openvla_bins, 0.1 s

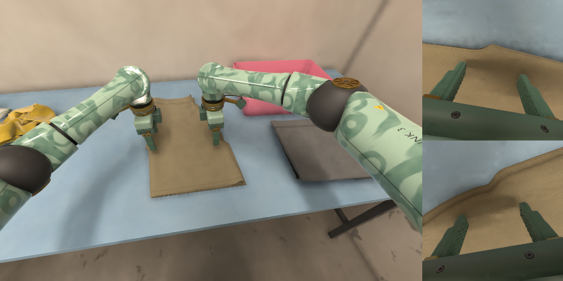R 10 -26 626, 2 67 74, 15 73 -67, 76. L -199 -9 606, 0 67 74, -14 -73 67, 75. Base. Head -8 48. Camera 490, 0 -67 -74

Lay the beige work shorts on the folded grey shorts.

127 130 129 128 128 128 176 128 130 130 128 128 128 174 128 128 128 128 128
